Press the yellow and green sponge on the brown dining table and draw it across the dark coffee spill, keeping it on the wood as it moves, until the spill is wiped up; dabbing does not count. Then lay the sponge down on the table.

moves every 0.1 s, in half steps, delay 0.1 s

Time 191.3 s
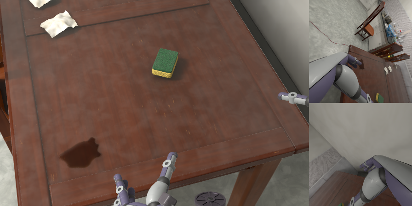C553 R588681399442532575580505560106t516488636i528615637m505616638r482616634 L498684345502523597580441512106t517512636i528385637m506384638r482384634

hold
L498506518500504506500
L497514547500510511500
L496524575499514517500
L494530593499518523500
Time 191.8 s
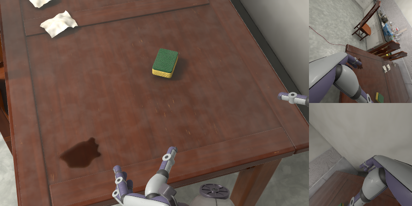C553 R588681399442532575580505560106t516488636i528615637m505616638r482616634 L498687354507524597585447507106t517512636i528385637m505384638r482384634

L495534603499520525500
L495534603499522525500
L494536604499522525500
L492538603499520525500
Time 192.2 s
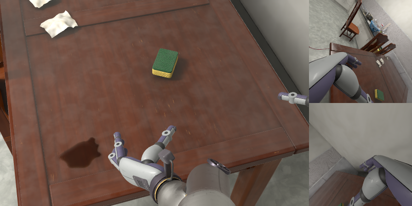C553 R588681399442532575580505560106t516488636i528615637m506616638r482616634 L497695377519527594593464492106t517512636i528385637m505384638r482384634

L492540603500520527500
L494542602501520527500
L492544603499520525500
L492542600499520525500
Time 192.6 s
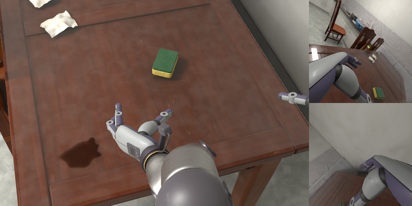C553 R588681399442532575580505560106t516488636i528615637m506616638r482616634 L496704400528532590596483477106t517512636i528385637m506384638r482384634

L492544600499522525500
L492546600501522527500
L492548600501520527500
L492548597499520525500
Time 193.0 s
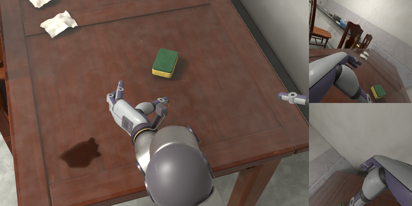C553 R588681399442532575580505560106t516488636i528615637m506616638r482616634 L495714422536539585592501461106t517512636i528385637m506384638r482384634

L492548597499520525500
L492550597501520527500
L492554597501520527500
L493552595501520527500
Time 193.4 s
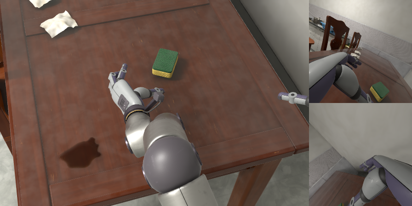C553 R588681399442532575580505560106t516488636i528615637m505616638r482616634 L494726443541547578582518446106t517512636i528385637m506384638r482384634

L494548588499518525500
L493538569499514520500
L494524544501508513500
hold
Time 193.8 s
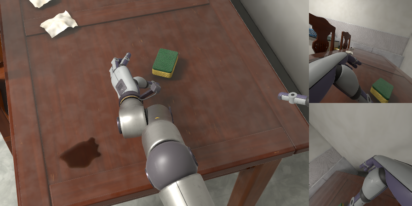C553 R588681399442532575580505560106t516488636i528615637m505616638r482616634 L494734457543554573572528437106t517512636i528385637m505384638r482384634

hold
L497498500
L499500501500500500500
hold
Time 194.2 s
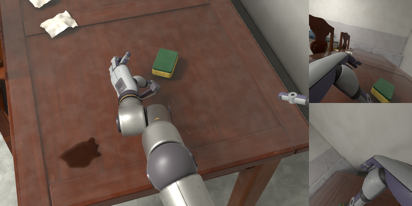C553 R588681399442532575580505560106t516488636i528615637m505616638r482616634 L494735458542554573572529437106t517512636i528385637m505384638r482384634

Lr500501500
L511498509t500494501i499506501m500506500r501506500
L532496522t500489501i499511501m500512500r501512500
L551496534t500492501i499511501
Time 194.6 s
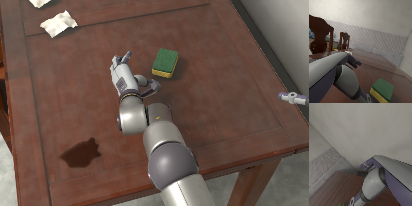C553 R588681399442532575580505560106t516488636i528615637m505616638r482616634 L497734461542554573572529437100t517507637i528391638m506390638r483390634

L559496540t500495500i500504500m500505500r500505500
L559502543t499500500i500498500r500502500
L555514547t500493501i500502500m500502500r500501500
L542526545t500498500i500501500m500502500
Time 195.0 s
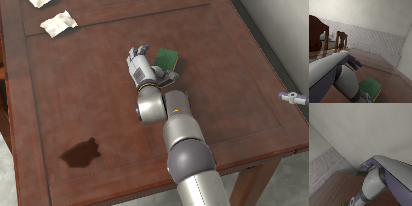C553 R588681399442532575580505560106t516488636i528615637m505616638r482616634 L508734469542554573572529437092t516502637i528394638m505395638r483395634

L527534538t500494501i500502500
L513534529t500487501i500506501m500505500
L506528519t500499500i500499500m500501500
L501516510t500495500i500503500m500503500
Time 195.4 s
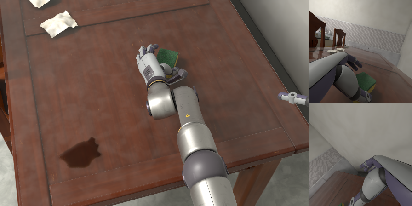C553 R588681399442532575580505560106t516488636i528615637m505616638r482616634 L513742477542554573572529437076t517492638i527399639m506399638r483396634

Lt500510498i500498499m500497500
L499500501t500507499
hold
hold
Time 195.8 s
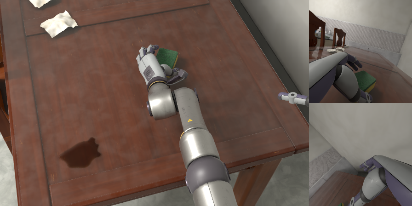C553 R588681399442532575580505560106t516488636i528615637m505616638r482616634 L513743478542554573572529437085t516499637i527398638m506397638r483396634

Lt500500499m500501500
Lt500494500i499505500m500506500r501506500
Lt500488500i499511500m500512500r501512500
Lt500487500i499511500m500512500r501512500
